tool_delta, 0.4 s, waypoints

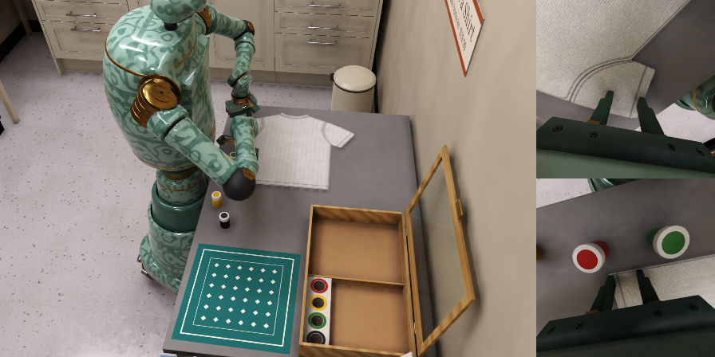R -91 1245 1219, -2 100 -1, 11 1 99, 37. L -111 1239 1476, 0 100 0, -90 0 -44, 42. Base. Camera 1261, -1 72 69, 100 1 0

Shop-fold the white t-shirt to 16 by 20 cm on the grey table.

R500500502500500500500 L500500502 B500500500
